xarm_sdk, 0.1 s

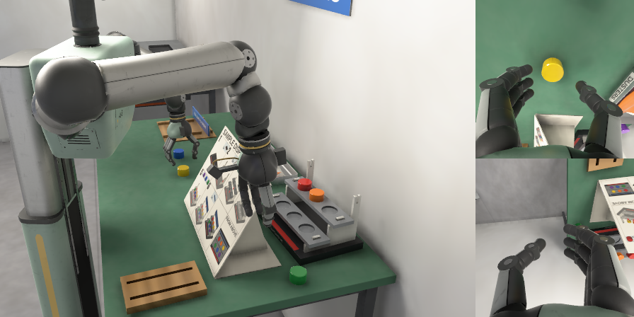R 499 -368 1132, 13 4 -99, -31 95 0, 29, tips 0 -24 145, 23 23 147, 0 22 147, -23 22 147. L 220 395 891, 10 -9 -99, 92 40 5, 71, tips 0 45 145, 23 -43 146, 0 -43 147, -23 -44 147. Base. Camera 466 -1142 1617, -2 90 -43, 100 3 1
right.set_servo_cartesian([498.8, -367.9, 1131.7, -180.0, 7.7, -162.1])
right.set_gripper_position(194)
right.move_thumb(0.0, -24.2, 145.1)
right.move_index(23.0, 22.6, 146.6)
right.move_middle(0.0, 22.3, 146.6)
right.move_ring(-23.0, 22.5, 146.7)
left.set_servo_cartesian([219.9, 394.9, 890.7, 177.0, 6.9, 113.1])
left.set_gripper_position(475)
left.move_thumb(0.0, 44.7, 145.3)
left.move_index(23.0, -43.2, 146.5)
left.move_middle(0.0, -43.5, 146.8)
left.move_ring(-23.0, -43.6, 146.7)
base.move(0.0, 0.0, 0.0)

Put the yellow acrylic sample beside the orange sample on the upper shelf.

right.set_servo_cartesian([498.5, -367.9, 1131.9, -179.9, 7.8, -162.2])
right.set_gripper_position(195)
right.move_thumb(0.0, -24.6, 145.0)
right.move_index(23.0, 22.8, 146.6)
right.move_middle(0.0, 22.2, 146.5)
right.move_ring(-23.0, 22.6, 146.6)
left.set_servo_cartesian([219.4, 394.5, 881.7, 177.0, 6.9, 113.1])
left.set_gripper_position(480)
left.move_thumb(0.0, 44.6, 145.2)
left.move_index(23.0, -43.0, 146.5)
left.move_middle(0.0, -43.8, 146.8)
left.move_ring(-23.0, -43.4, 146.7)
